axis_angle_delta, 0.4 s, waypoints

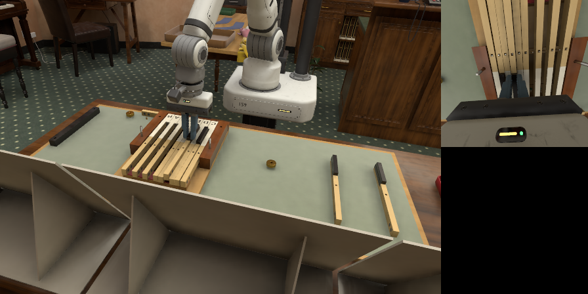R 529 -125 79, 4 0 -100, 1 -100 0, 10. Base. Camera 1230 125 529, -81 -19 -55, -25 97 4

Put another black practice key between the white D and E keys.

position: 0.0 0.0 -0.7; rotation: 0.07 1.00 0.00 1.1; gripper: 0.0
